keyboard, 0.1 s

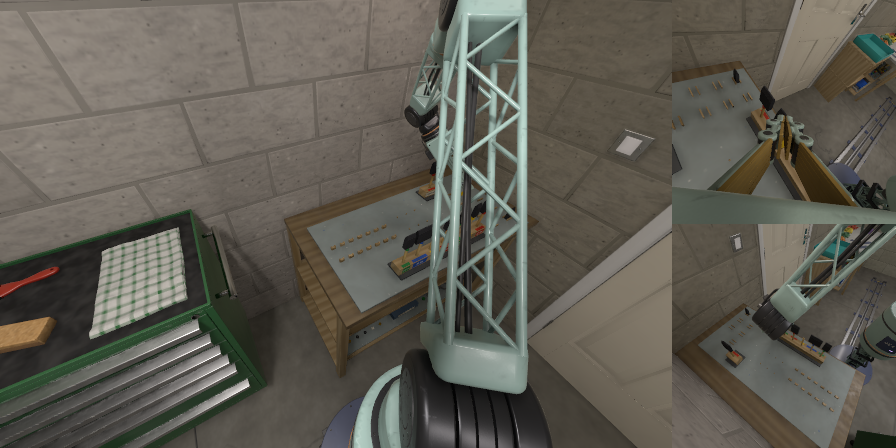R 507 579 804, 62 72 -32, -24 -22 -95, 1. Base. Camera 860, 0 70 72, 100 0 0

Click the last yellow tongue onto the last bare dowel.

> a17 s16 k1 e2 l4 x1
